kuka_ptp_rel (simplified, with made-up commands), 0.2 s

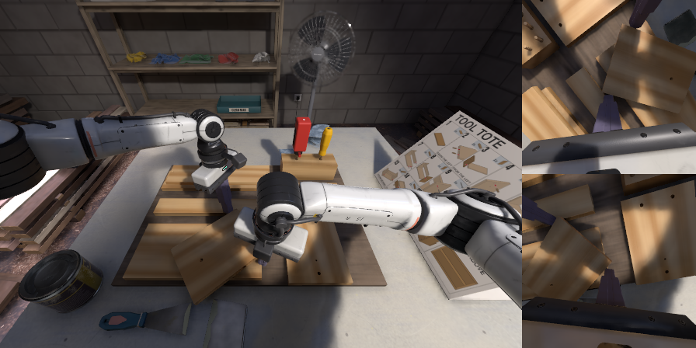R joints 67 19 -81 114 -115 96 112, 363 -6 52, 10 7 -99, -35 -93 -11, 0. L joints 90 22 -103 75 101 -78 -67, 512 98 55, -10 -8 -99, -88 47 6, 0. Torso joints 312. Base. Head 0 43. Camera 153 0 526, 73 0 -68, 0 -100 0

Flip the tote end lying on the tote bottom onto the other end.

R: PTP_REL {A1 2.54, A2 1.04, A3 3.03, A4 0.70, A5 3.86, A6 2.29, A7 -0.84}
L: PTP_REL {A1 2.13, A2 -1.36, A3 1.67, A4 -1.71, A5 1.49, A6 -3.05, A7 -0.06}
L: GRIP(0.1)
SET_torso({t1 0.8})
